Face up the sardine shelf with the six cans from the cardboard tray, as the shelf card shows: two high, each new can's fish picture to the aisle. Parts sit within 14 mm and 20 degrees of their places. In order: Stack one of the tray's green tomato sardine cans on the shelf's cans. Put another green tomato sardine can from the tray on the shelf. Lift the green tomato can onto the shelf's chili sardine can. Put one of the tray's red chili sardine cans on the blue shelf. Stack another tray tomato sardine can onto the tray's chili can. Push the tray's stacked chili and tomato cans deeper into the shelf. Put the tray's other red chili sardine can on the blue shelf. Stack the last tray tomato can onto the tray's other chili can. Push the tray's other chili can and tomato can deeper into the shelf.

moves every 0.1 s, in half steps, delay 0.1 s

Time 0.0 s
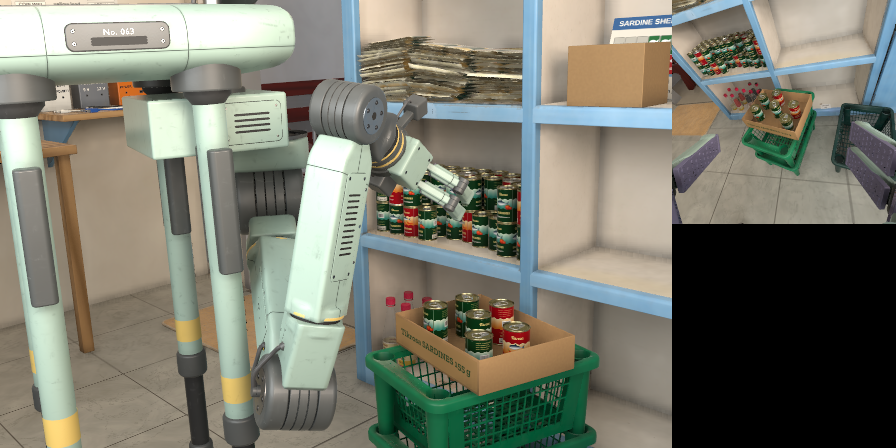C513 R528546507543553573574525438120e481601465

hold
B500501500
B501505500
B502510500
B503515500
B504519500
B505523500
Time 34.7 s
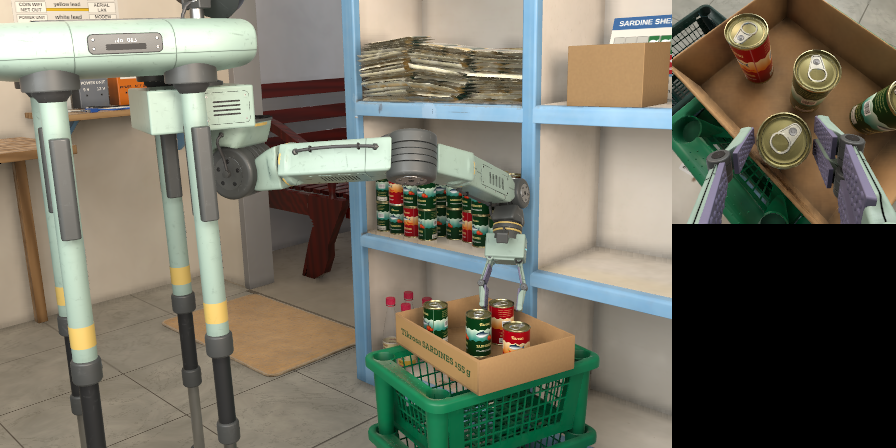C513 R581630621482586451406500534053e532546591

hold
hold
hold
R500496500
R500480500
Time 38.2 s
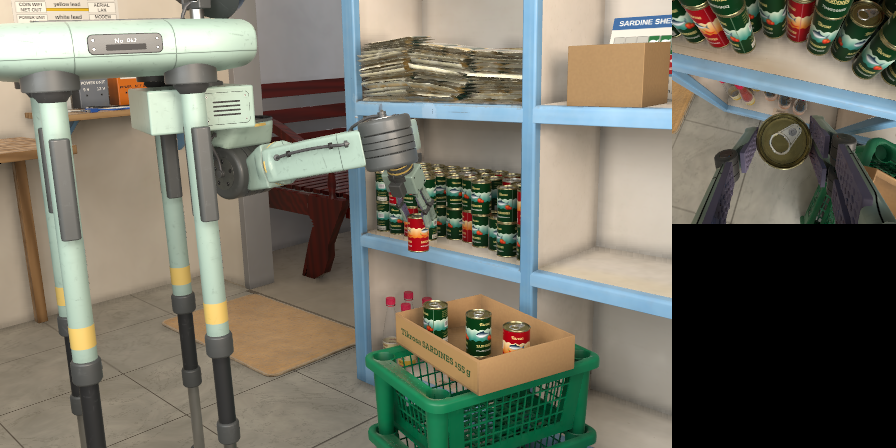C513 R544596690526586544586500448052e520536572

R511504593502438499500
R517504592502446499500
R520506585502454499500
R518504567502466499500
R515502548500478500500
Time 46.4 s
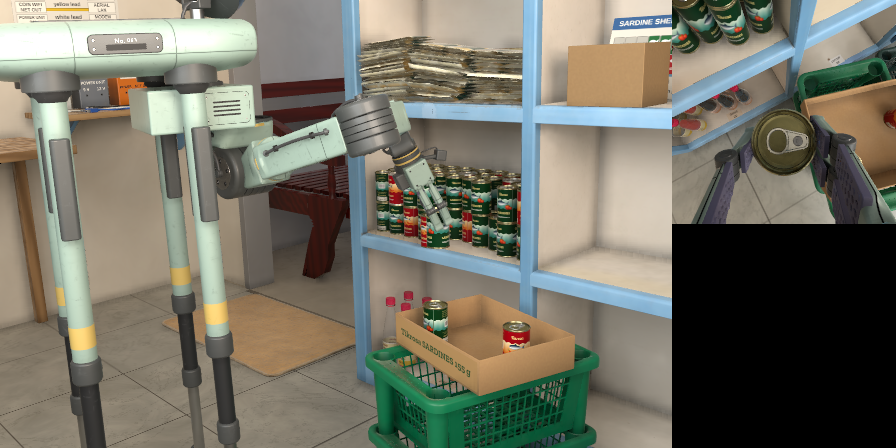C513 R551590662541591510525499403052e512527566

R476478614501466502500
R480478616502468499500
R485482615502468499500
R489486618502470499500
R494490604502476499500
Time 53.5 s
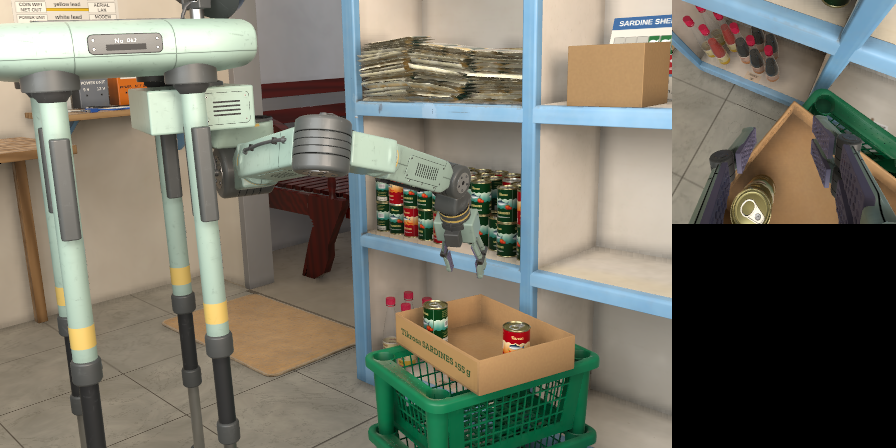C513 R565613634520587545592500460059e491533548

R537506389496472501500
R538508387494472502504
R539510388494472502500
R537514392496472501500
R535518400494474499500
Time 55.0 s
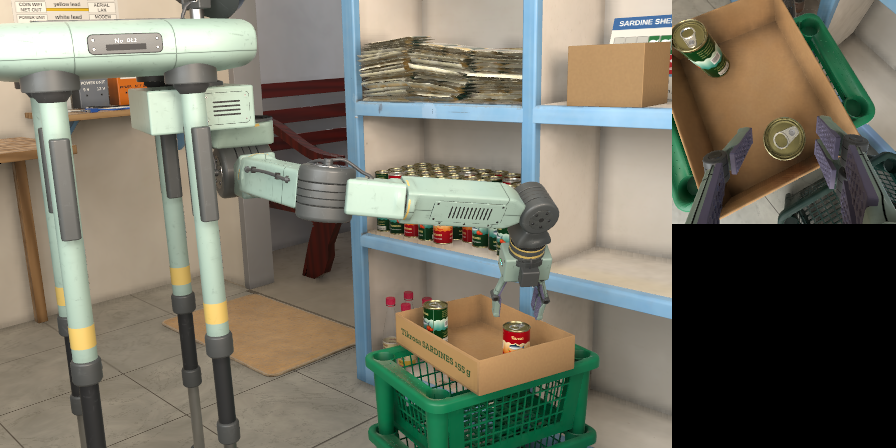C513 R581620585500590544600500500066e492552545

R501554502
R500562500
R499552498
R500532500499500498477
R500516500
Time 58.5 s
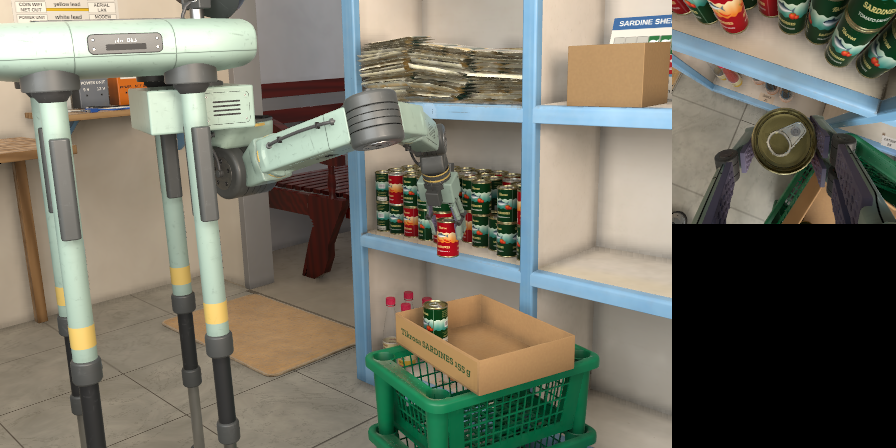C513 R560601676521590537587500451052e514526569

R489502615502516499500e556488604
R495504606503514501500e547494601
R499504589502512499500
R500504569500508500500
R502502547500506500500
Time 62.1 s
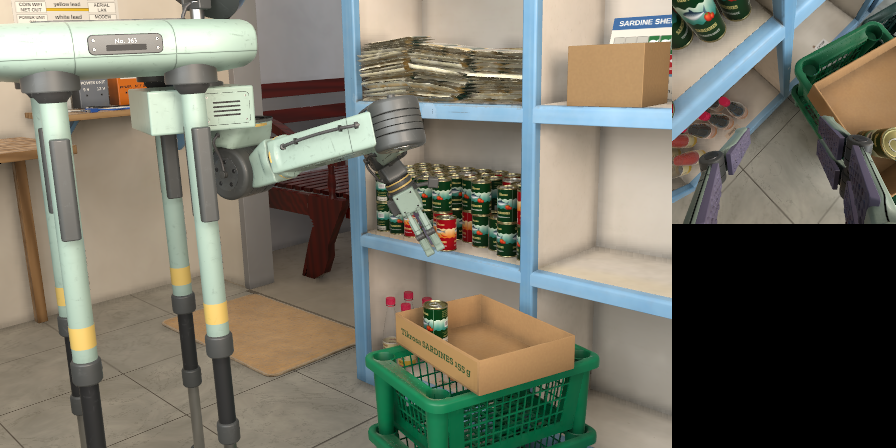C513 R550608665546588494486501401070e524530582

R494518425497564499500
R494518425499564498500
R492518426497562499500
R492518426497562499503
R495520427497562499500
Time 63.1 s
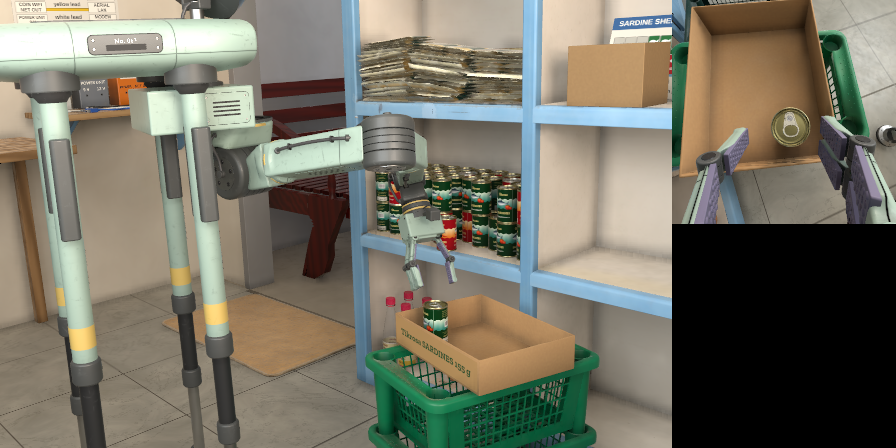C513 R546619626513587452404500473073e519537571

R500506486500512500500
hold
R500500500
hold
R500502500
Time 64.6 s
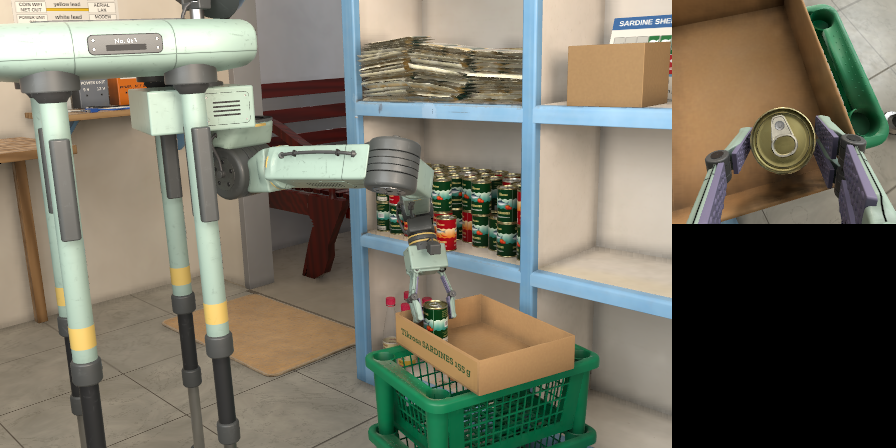C513 R546635623509587451402500481059e521547572

hold
hold
hold
R500496500
R502480499
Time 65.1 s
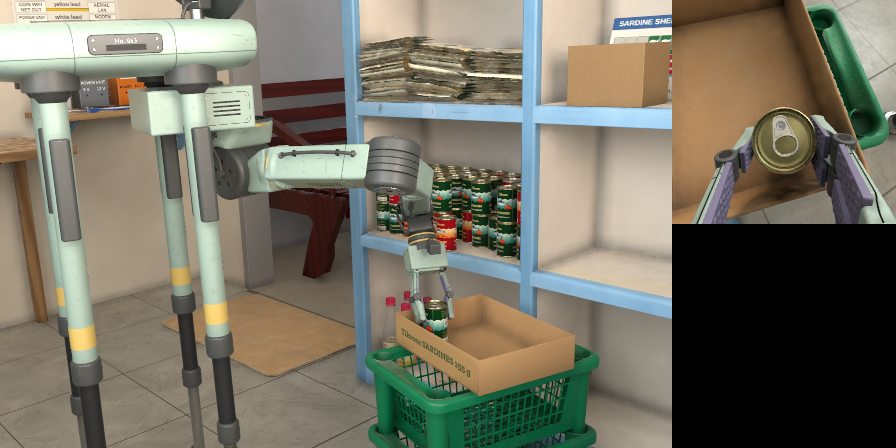C513 R546635623509587451402500481052e521546572

R502460499
R500432500
R499410503
R500392507500496500500
R500390512500488500500e482442498
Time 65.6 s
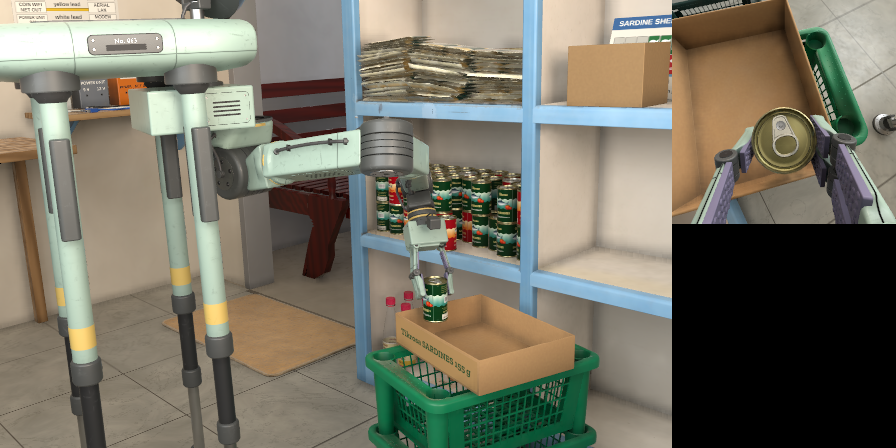C513 R546615624510587451402500480052e518535570

R499406532499468498500e490452507
R499432549497450499500
R500456558498440501500
R501474559500438500500
R500482562500438500500
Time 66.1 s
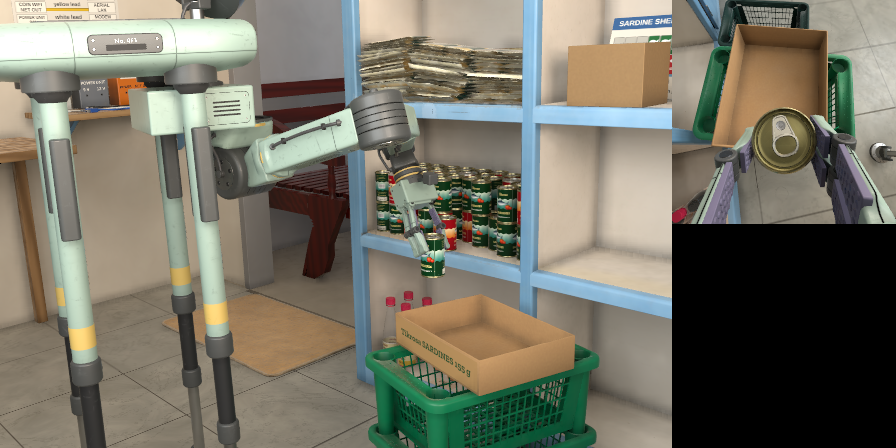C513 R546599634528587458417500445052e517526572

R498482563500436500500
R500480562501436502500
R500480562503436501500
R502480561502436499500
R500480562500434500500
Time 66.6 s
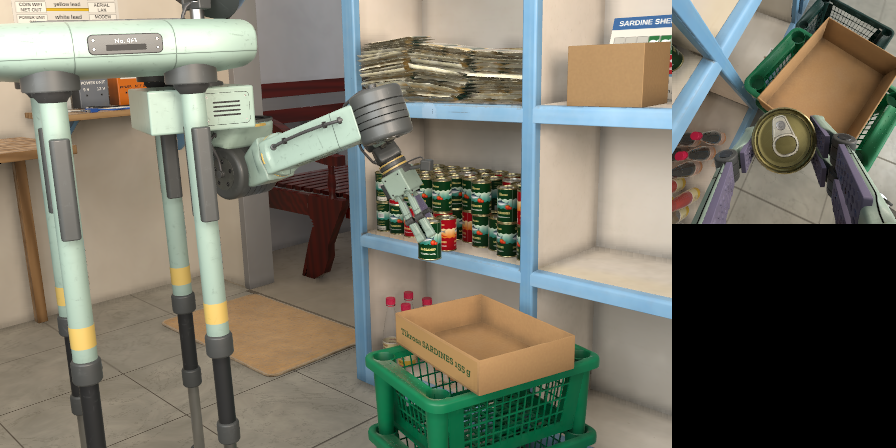C513 R546594651546587481462500407052e517524574

R501480559500438500500
R501482559500438500500
R502480561502436499500
R503480563502436499500
R505482562500436500500
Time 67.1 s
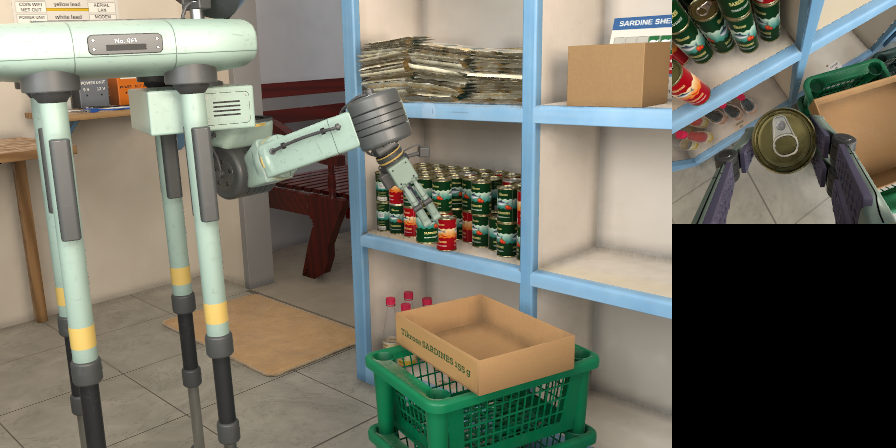C513 R547589667549586510520500402052e516526572

R505482566501434502500
R509482568501436502500
R510484570502438499500
R514486577502436499500
R518488579500438500500
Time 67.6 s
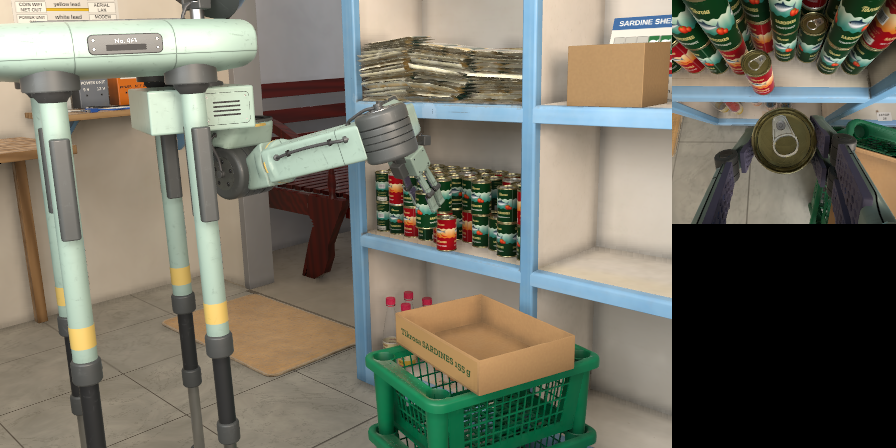C513 R549585685535587535571500430052e519532573

R523490578500444500500
R522494574502452499500
R518498557502464499500
R514500539501478497500
R508498519501490497500
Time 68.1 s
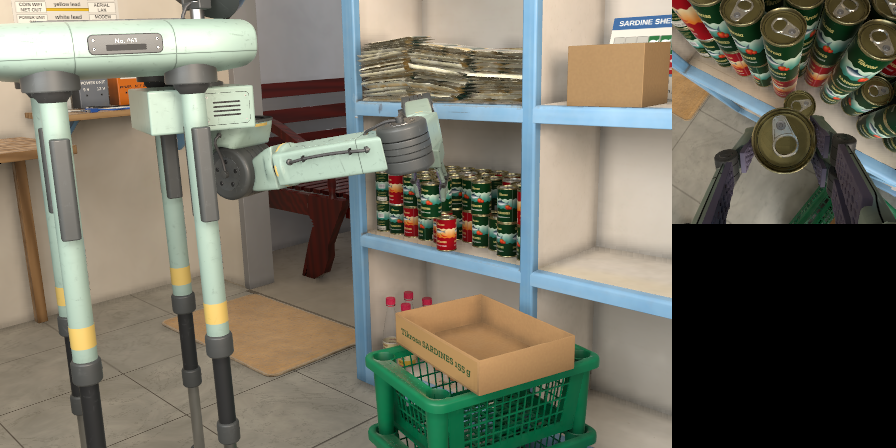C513 R555583704516587547594501467052e529539586

hold
hold
hold
R515502512500498500500
R528504525500496500500
R537506535500494500500
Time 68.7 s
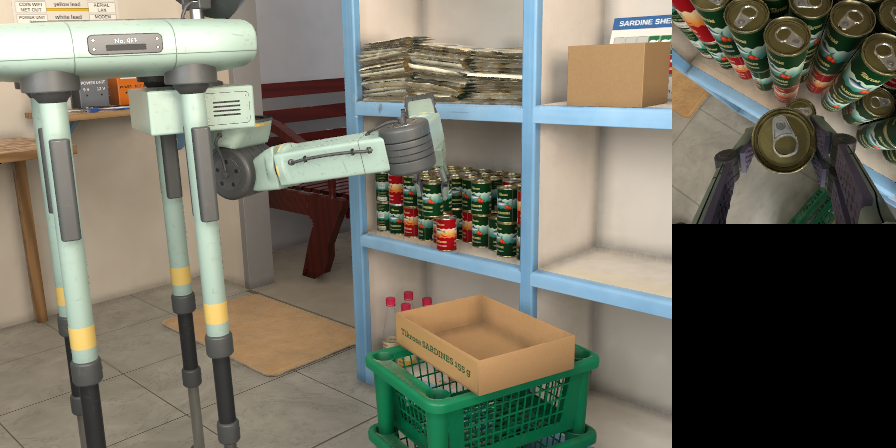C513 R557583706516586548595500470052e530540589

R540508539500494500500
R534512530500496500500
R522516519500498500510
R511510510
hold
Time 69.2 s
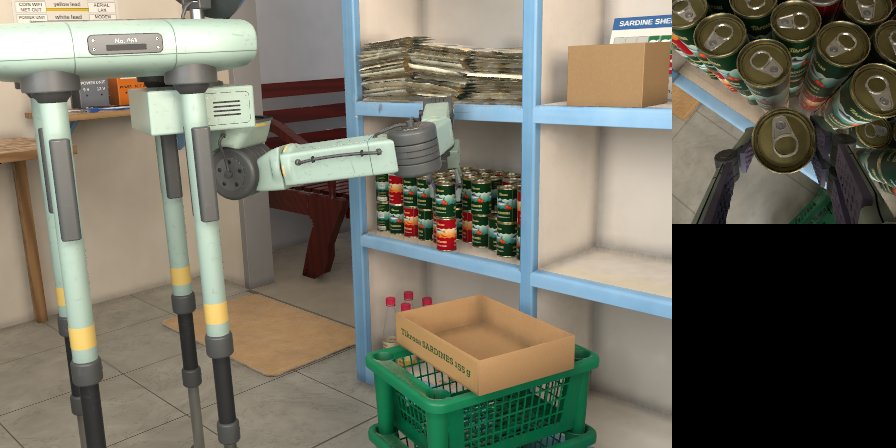C513 R566586714513587548597500474054e534543598

hold
hold
hold
R495498482
R490496463
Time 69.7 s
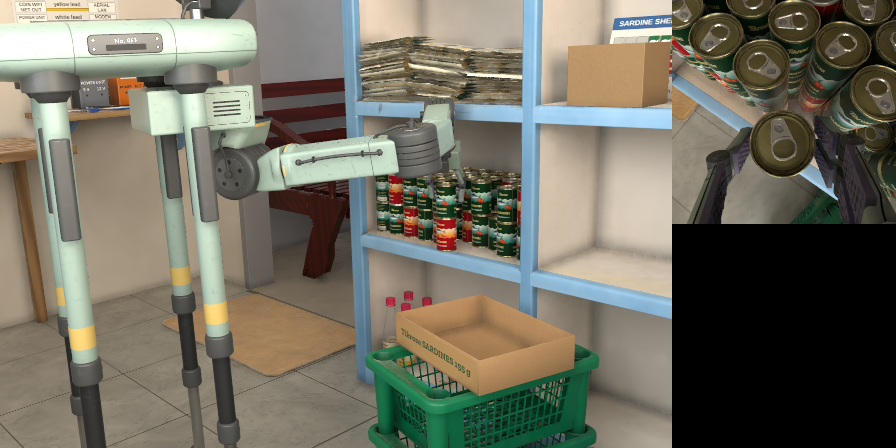C513 R566587713513587548597500474063e534543597

R484498443
R481504434502506499493
R479520447502518499500
R476540468503532501484
R475558490504546499500
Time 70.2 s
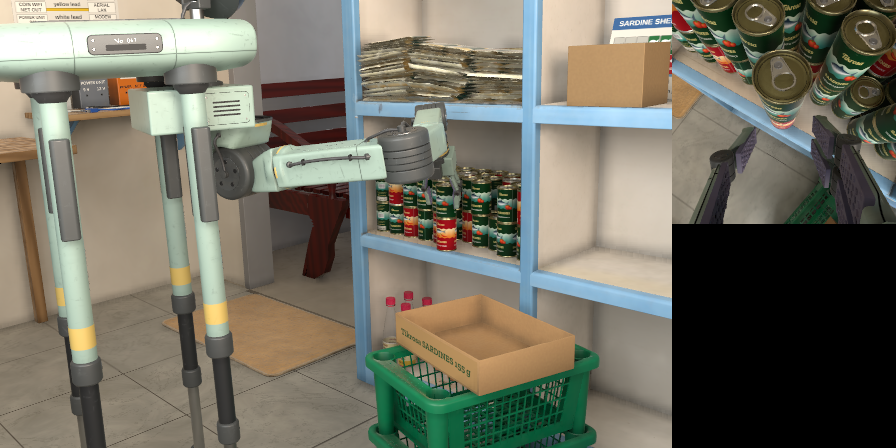C513 R561589701518586548594500465055e529544585

R472566501505554497487e504508507
R472570509505556497500e515518526
R473572510505558497488e522528545
R477566513504554495500
R485556514504546495496
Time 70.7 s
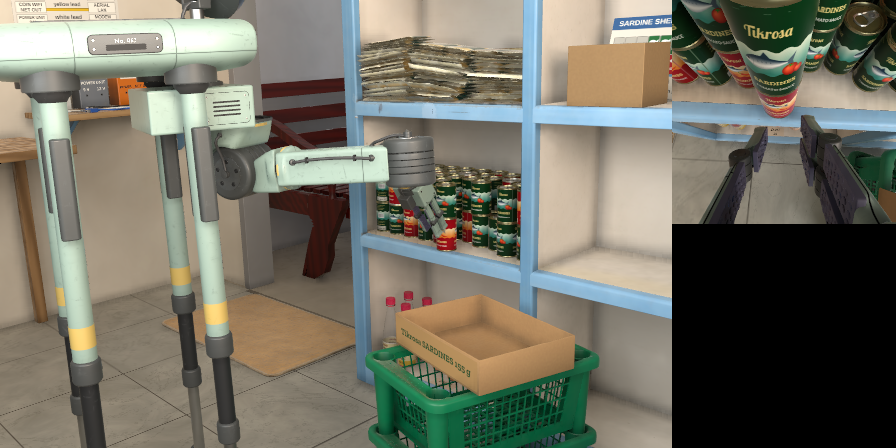C513 R553609702544583535562500422031e532549591

R503546519503530498500
R519536526500516500500
R524520525
R520506520500502500500
R520500520
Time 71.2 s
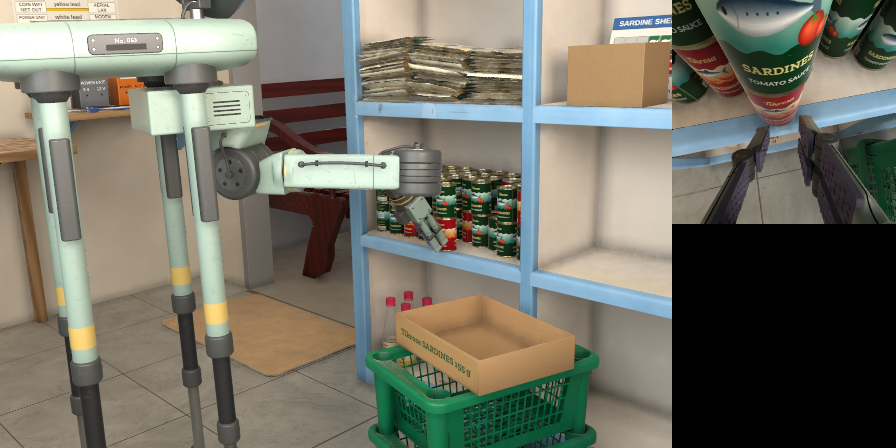C513 R557617707549582529550500414030e535554600

R525498524
R528498527
R528500527
R525500524
R523500521
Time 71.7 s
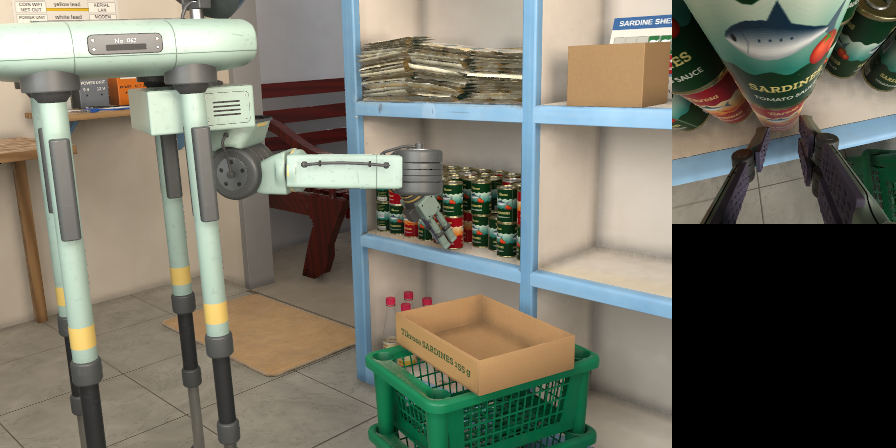C513 R563617714549582529550500413031e537555606

R518500517
R513500513
hold
R504500502
hold
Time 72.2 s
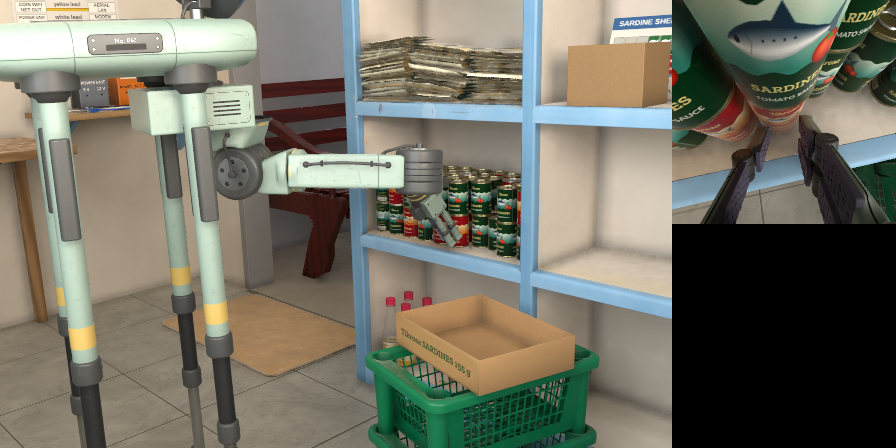C513 R567617717549582529550500413030e537556610

hold
R488496489
R474490474
R455482458
R443476446500500500505e490478449
R434462440502498499500
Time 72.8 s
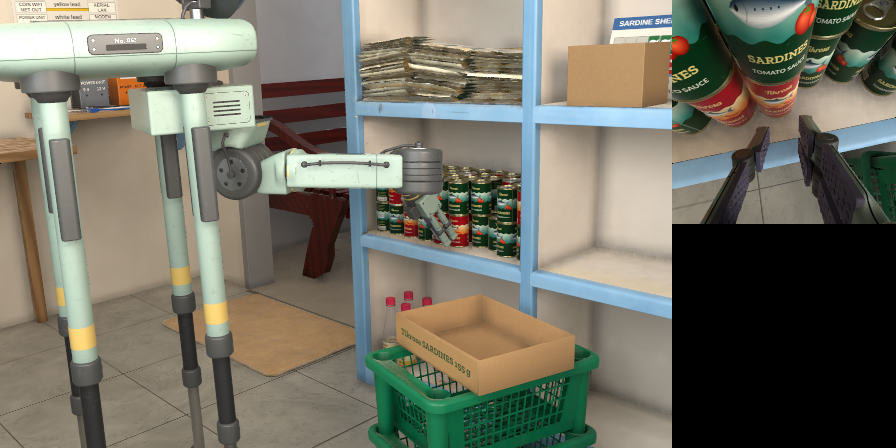C513 R560614711550582529550500414030e536553602

R437450443501498497517
R448438457502496496500
R464430474504494495529
R474426481503494493500
R476426485503494493540
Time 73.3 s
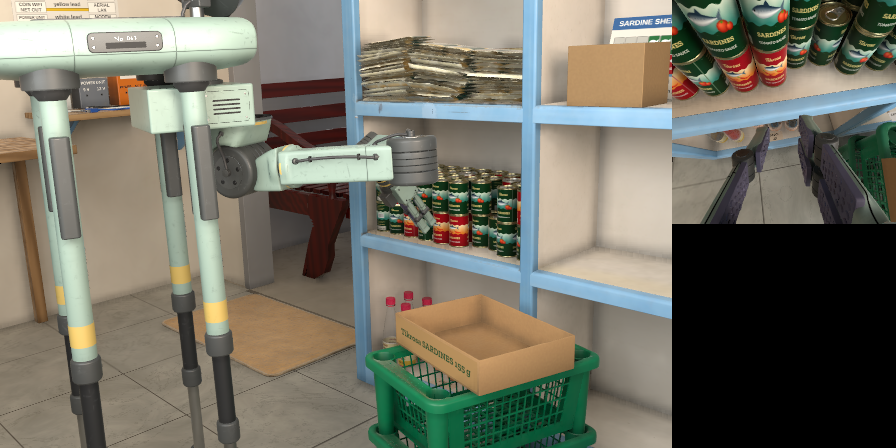C513 R547600700552579533553501415031e532546591

R476426485504494495500
R476424485506494494538
R477426487504494492500
R477428487504494492529e480464477
R480434487504496495500
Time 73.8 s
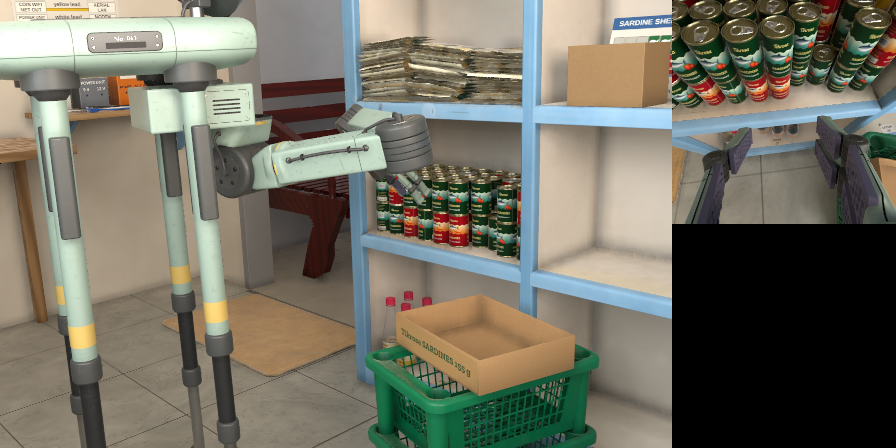C513 R540580696555574539557500418071e528538584

R483442489504496495515
R488458493502496496500
R491474494
R496488498502498499500
hold
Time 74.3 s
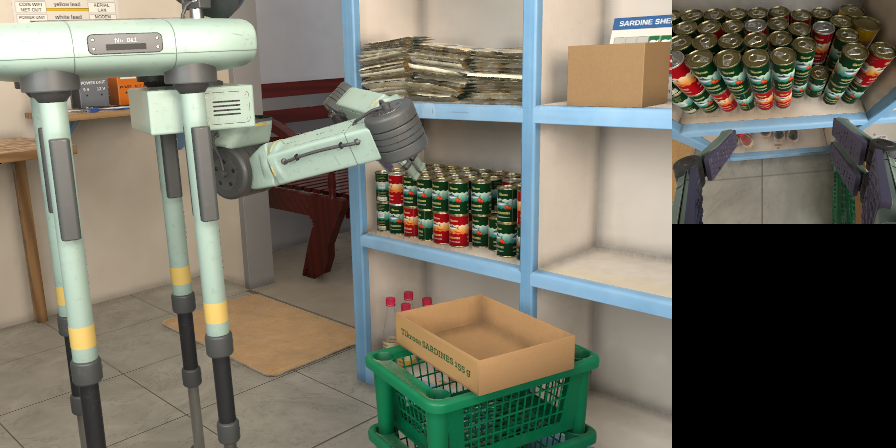C513 R536566693556571542560500420095e524532580

R500500500
hold
hold
hold
hold
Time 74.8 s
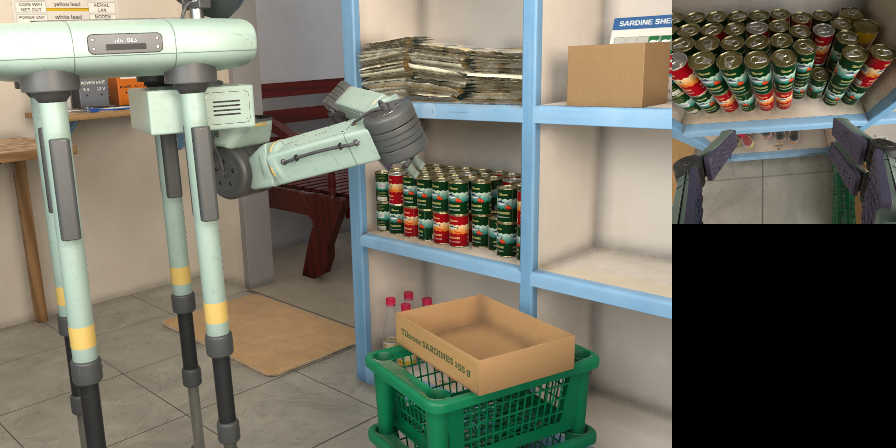C513 R536566693556570543561500421095e524532580

hold
hold
hold
hold
hold
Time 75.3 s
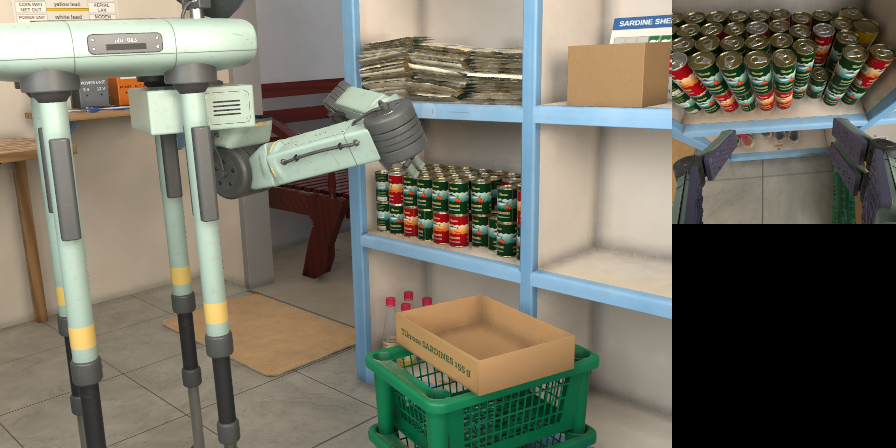C513 R536566693556570543561500421095e524532580

done
